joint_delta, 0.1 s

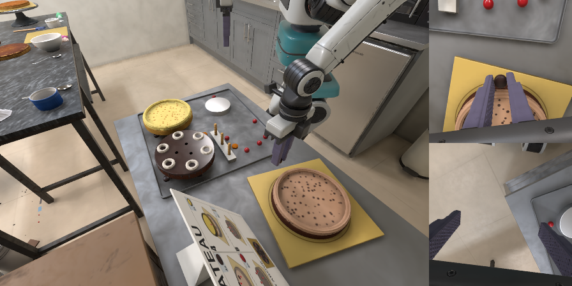R joints 95 16 -79 105 -82 100 -90, 373 -16 218, 0 0 -100, 0 100 0, 128. L joints 18 127 -67 111 -60 41 -67, 194 583 77, 1 -1 -100, -73 -69 0, 20. Torso joints 355. Base. Camera 332 985 545, 9 -70 -71, -100 -8 -5

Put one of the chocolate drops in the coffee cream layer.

R500499500500500500500500 L564489416401549541353496 B500500500
